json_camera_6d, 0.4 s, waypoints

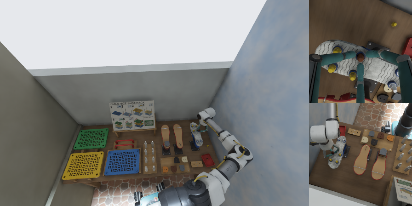R 455 274 1193, 0 66 75, -9 75 -66, 25, tips 0 -19 199, 17 10 199, -16 9 199. Base. Camera 2033, -1 -66 -75
{"arm": {"position": [0.455, 0.274, 1.193], "rotation": [0.996, 0.066, -0.063, -0.091, 0.749, -0.656], "gripper": 0.025, "thumb": [0.000, -0.019, 0.199], "index": [0.017, 0.010, 0.199], "middle": [-0.016, 0.009, 0.199]}, "base": [0.000, 0.000, 0.000]}

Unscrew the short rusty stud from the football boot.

{"arm": {"position": [0.455, 0.273, 1.191], "rotation": [0.423, 0.679, -0.600, -0.906, 0.323, -0.273], "gripper": 0.025, "thumb": [0.000, -0.019, 0.199], "index": [0.016, 0.010, 0.199], "middle": [-0.016, 0.009, 0.199]}, "base": [0.000, 0.000, 0.000]}
